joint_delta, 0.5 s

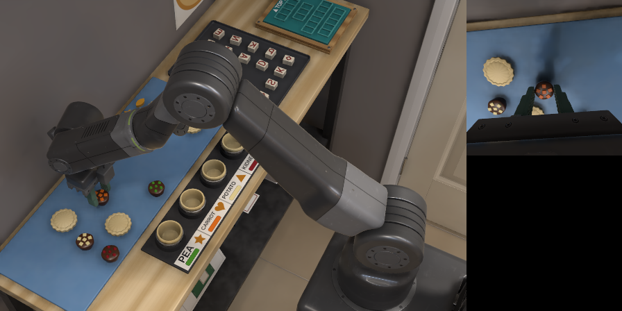R joints -15 56 68 0 55 15, 656 91 41, 0 0 -100, -1 -100 0, 35. Torso joints 508. Base. Camera 13 663 1226, 29 -54 -79, -88 -48 0

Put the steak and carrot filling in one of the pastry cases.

R505439555500506495499
